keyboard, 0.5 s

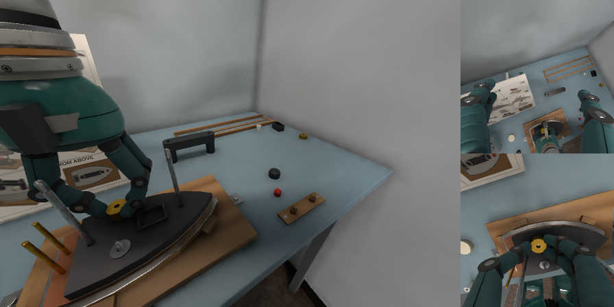R -151 159 134, 0 100 -1, 95 0 32, 17, tips 0 -17 146, 12 17 146, -12 16 147. L -241 -176 312, -1 86 51, 99 -6 13, 126, tips 0 75 145, 12 -74 147, -12 -74 147. Base. Head -8 32. Camera 227, 0 53 85, 100 0 0

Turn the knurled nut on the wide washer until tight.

R> d1 r1 w3 e59 x16 thumb 0 1 -1 index 0 -2 0 middle 0 -1 0
